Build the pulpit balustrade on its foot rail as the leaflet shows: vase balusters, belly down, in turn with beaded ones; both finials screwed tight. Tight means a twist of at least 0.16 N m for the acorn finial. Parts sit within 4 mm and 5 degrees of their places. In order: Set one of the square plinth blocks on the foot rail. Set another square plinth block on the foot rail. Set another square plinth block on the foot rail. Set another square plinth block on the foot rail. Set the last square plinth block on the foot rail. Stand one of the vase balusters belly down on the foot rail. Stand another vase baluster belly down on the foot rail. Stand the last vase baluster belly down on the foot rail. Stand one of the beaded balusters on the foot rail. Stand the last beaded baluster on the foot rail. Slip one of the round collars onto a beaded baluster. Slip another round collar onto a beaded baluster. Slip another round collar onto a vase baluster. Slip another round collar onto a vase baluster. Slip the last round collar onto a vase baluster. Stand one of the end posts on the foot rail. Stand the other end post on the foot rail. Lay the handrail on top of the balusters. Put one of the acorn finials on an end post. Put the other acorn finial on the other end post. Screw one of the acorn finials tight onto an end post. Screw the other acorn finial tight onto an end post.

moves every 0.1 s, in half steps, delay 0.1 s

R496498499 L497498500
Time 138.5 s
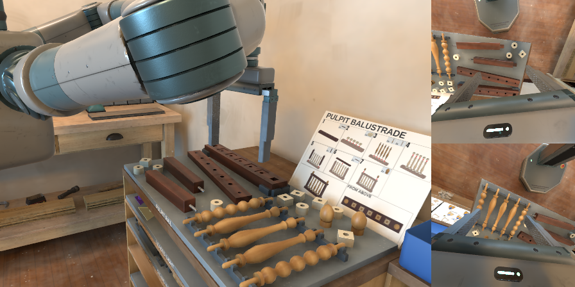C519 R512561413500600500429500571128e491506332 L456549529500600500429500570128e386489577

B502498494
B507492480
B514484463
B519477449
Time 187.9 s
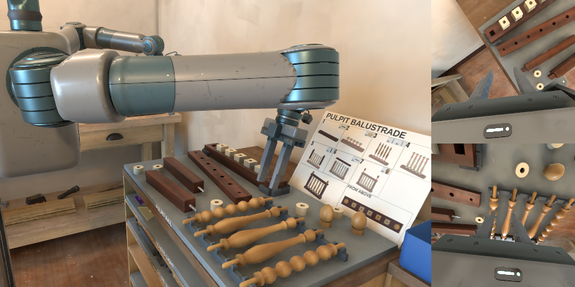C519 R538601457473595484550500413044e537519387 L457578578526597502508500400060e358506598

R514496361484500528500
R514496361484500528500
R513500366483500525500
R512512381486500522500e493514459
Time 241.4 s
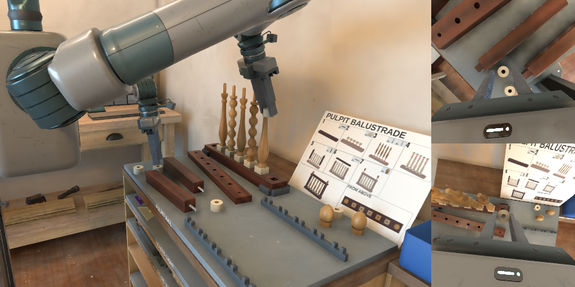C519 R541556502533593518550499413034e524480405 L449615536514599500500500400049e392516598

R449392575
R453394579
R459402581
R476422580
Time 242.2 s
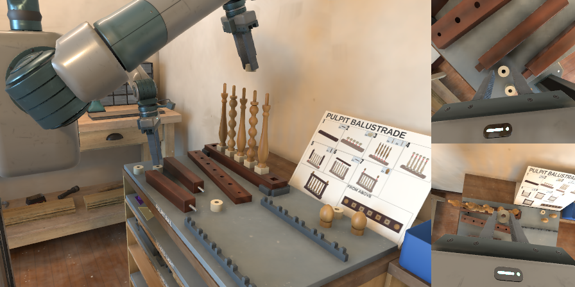C519 R530527528532593518550499413034e510469431 L449615536514599500500500400049e392516598

R528566514
R518572507
R509560502
R501536498
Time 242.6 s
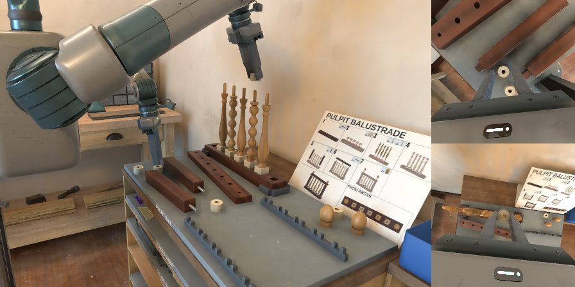C519 R534537532532593518550499413034e512475434 L449615536514599500500500400049e392516598

hold
hold
hold
hold
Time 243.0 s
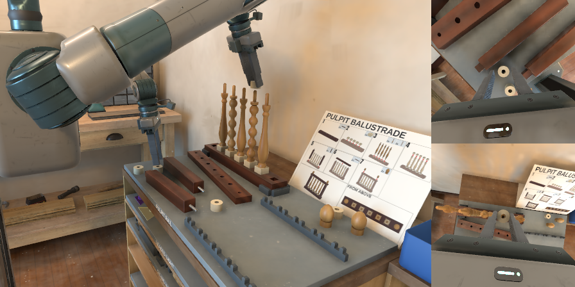C519 R535542532533593518550499413034e513477434 L449615536514599500500500400049e392516598

R498502496 L498516496
R497510495e500502503 L498534496
R495520493 L497546495
R497530495 L500544497
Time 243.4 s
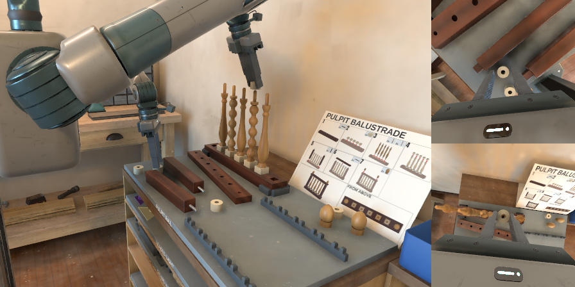C519 R534543532533593518550499413034e513477434 L449619536514599500500500400049e393518598

R498540496 L498530499e508518499
R500544497
R498542496
R498536496
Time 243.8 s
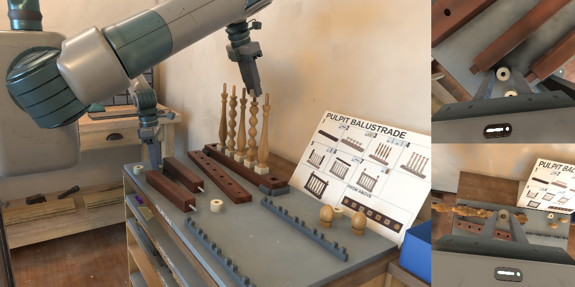C519 R534550532533593518550499413034e514479434 L449624536514599500500500400049e394521598

R498524496
hold
hold
R498502496500500500513 L500498497500502500473
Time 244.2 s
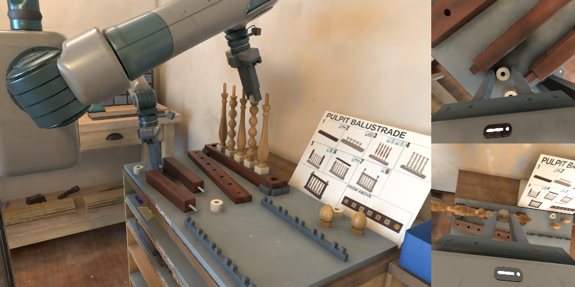C519 R534554532533593518550500413034e515481435 L449624536514599500500500400049e394521598

hold
hold
hold
hold
hold
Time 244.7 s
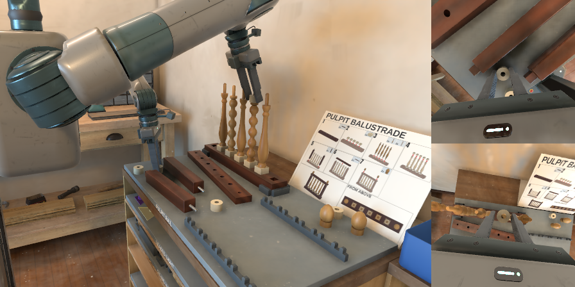C519 R534554532533593518550499413047e515481435 L449624536514599499499500400035e394521598

hold
hold
R500472497 L500472497
R500444497 L503444497
R503408500 L513408500e487436497
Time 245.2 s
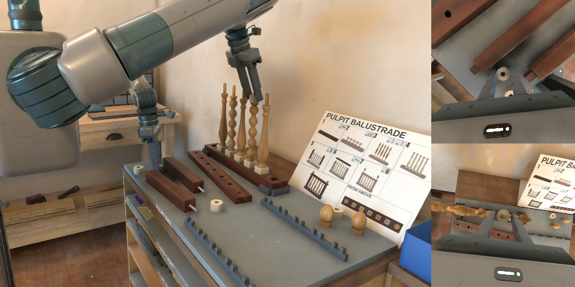C519 R534552532533593518550500413047e515481435 L449622536514599500499500400035e394521598

R507390501500500500507 L523388507e485420493
R513400506 L542378512e492414488
R522426508 L558378518
R536454507 L570384520
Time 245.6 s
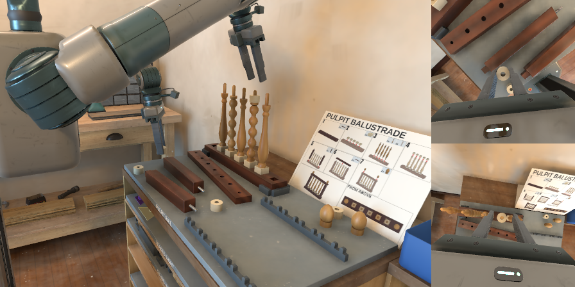C519 R536535533533593518550499413054e512475435 L454603538514599500499500400035e391509597

R551476499 L577386524
R564504478501500498500 L580388524e520438477
R570532452 L580388524e522444477
R570558428 L581390522e531448474
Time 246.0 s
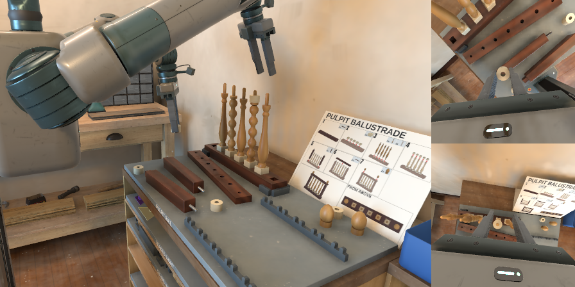C519 R545533533532593518550499414054e511476436 L467584543514599499499499400035e393497594

R565574416 L583392524
R557584409 L586396526
R551588410 L589398529501498498500
R549588410 L590402530
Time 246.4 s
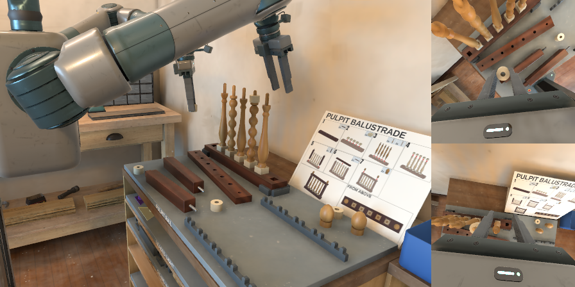C519 R557546519533593519550500413054e520481424 L482565548514599499499499400035e398489590

R547590409e538542425 L593404530
R548590407 L595406531
R548590407 L597408531
R548590407 L597416531e577474447
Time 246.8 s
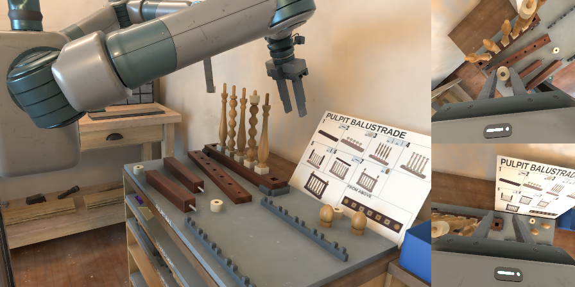C519 R565562504533593519550500414054e527488409 L498549554514599499500499400035e407483584

R548590407 L595428531
R547590409 L580454527
R549590410 L561484521
R547590411e515554439 L539516513
